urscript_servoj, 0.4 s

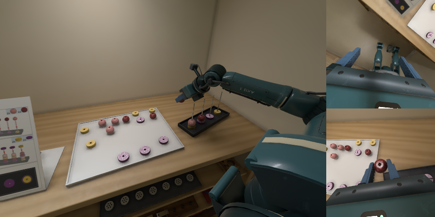R joints 103 97 -96 109 -102 54 18, 475 -501 161, 71 -3 -70, -4 -100 0, 35. L joints 145 40 -113 101 -47 98 -124, 375 181 323, 0 0 -100, 0 -100 0, 110. Torso joints 359. Base. Head -41 31. Camera 97 -59 451, 65 -56 -51, -66 -76 0
servoj([1.8041, 1.6931, -1.6743, 1.9082, -1.7853, 0.9389, 0.3209]) # right
rq_move(175) # right
servoj([2.5371, 0.7059, -1.9640, 1.7688, -0.8286, 1.7181, -2.1683]) # left
rq_move(0) # left
set_torso([0.359])
set_base([0.000, 0.000, 0.0000])
set_head([-0.7147, 0.5402])

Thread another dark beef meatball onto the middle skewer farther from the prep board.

servoj([1.9626, 1.8713, -1.6791, 1.8111, -1.6715, 1.0664, 0.0682]) # right
rq_move(186) # right
servoj([2.5358, 0.7069, -1.9650, 1.7727, -0.8308, 1.7148, -2.1671]) # left
set_torso([0.361])
set_head([-0.7136, 0.5402])
